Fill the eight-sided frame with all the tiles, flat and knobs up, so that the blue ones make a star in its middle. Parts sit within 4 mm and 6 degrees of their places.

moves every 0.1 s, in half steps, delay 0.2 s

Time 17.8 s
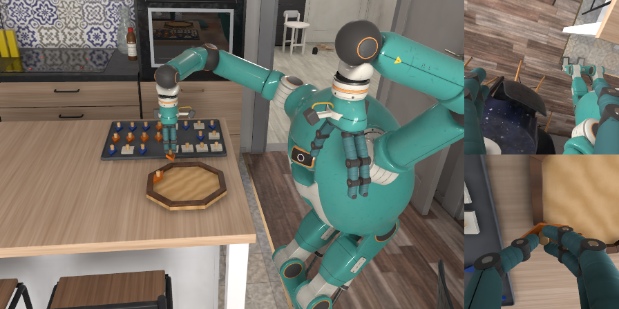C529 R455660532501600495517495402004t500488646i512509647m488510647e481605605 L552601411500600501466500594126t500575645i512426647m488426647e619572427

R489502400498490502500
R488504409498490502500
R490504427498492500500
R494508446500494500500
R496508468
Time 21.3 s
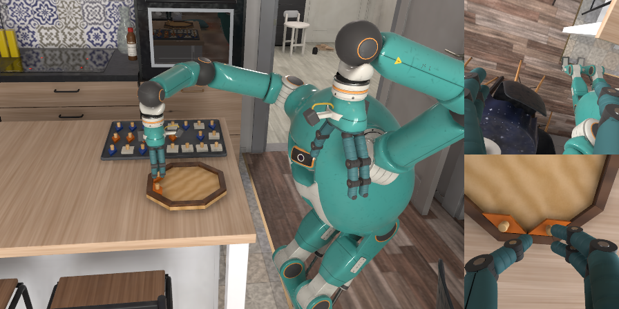C529 R450661508502600495528495404022t500480646i512519647m488519647e478607580 L552601410500600501466499594126t500575645i512426647m488426647e619572427

R500500602e507494597
R500500602502504500500e515492595
R500500604e520492590
R498502604500504500500
R498500602500504500500
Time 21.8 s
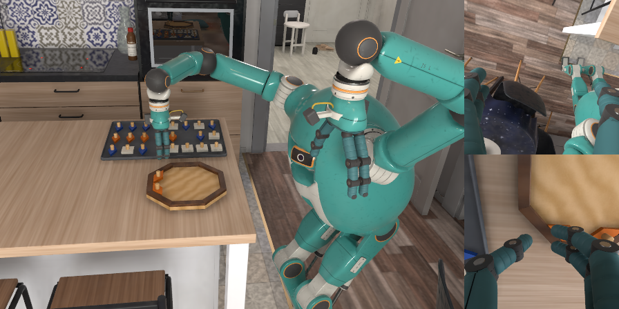C529 R450661536501600495525495403022t500480646i512519646m488519647e481605607 L552601410500600501466499594126t500575645i512426647m488426647e619572427

R500500602500504498500
R500500602500504498500
R498500602502504500500
R498500602502504500500e546498568
R500502602500504500500e549492562
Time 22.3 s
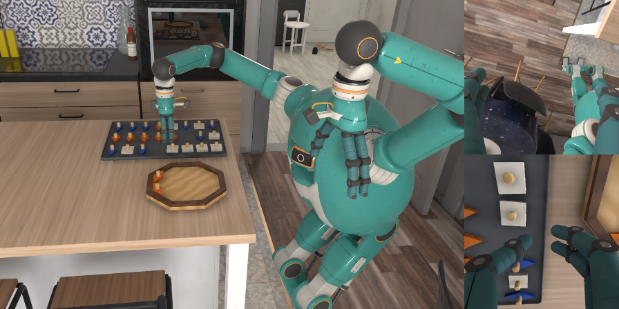C529 R450661565501600495521495402022t500480646i512519646m488519647e491607630 L552601411500600501466499594126t500575645i512426647m488426647e619572427

R499504600500504500500
R500510592
R498518574502502500500
R499520555
R498518533500502500500
